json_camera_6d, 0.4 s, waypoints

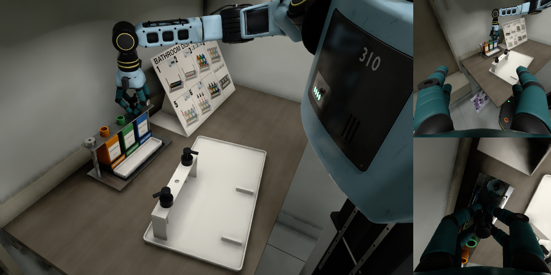R -228 -96 883, -5 78 63, 99 11 -5, 5, tips 20 -8 131, 19 13 130, -19 10 131, -19 -8 130. L -6 185 198, -45 -25 86, 89 -18 42, 112, tips 19 66 131, 19 -66 131, -19 -66 131, -19 66 131. Base. Camera 1506, 5 -78 -63
{"right": {"position": [-0.228, -0.096, 0.883], "rotation": [0.104, -0.622, 0.776, 0.993, 0.106, -0.048], "gripper": 0.005, "thumb": [0.020, -0.008, 0.131], "index": [0.019, 0.013, 0.130], "middle": [-0.019, 0.010, 0.131], "ring": [-0.019, -0.008, 0.130]}, "left": {"position": [-0.006, 0.185, 0.198], "rotation": [-0.046, -0.952, -0.302, 0.891, -0.175, 0.418], "gripper": 0.112, "thumb": [0.019, 0.066, 0.131], "index": [0.019, -0.066, 0.131], "middle": [-0.019, -0.066, 0.131], "ring": [-0.019, 0.066, 0.131]}, "base": [0.000, 0.000, 0.000]}

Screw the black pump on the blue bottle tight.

{"right": {"position": [-0.227, -0.095, 0.883], "rotation": [0.815, -0.330, 0.476, 0.577, 0.534, -0.618], "gripper": 0.000, "thumb": [0.019, 0.004, 0.125], "index": [0.019, -0.004, 0.123], "middle": [-0.019, -0.011, 0.121], "ring": [-0.019, 0.009, 0.122]}, "left": {"position": [-0.006, 0.185, 0.198], "rotation": [-0.047, -0.952, -0.303, 0.892, -0.177, 0.417], "gripper": 0.112, "thumb": [0.019, 0.066, 0.131], "index": [0.019, -0.066, 0.131], "middle": [-0.019, -0.066, 0.131], "ring": [-0.019, 0.066, 0.131]}, "base": [0.000, 0.000, 0.000]}
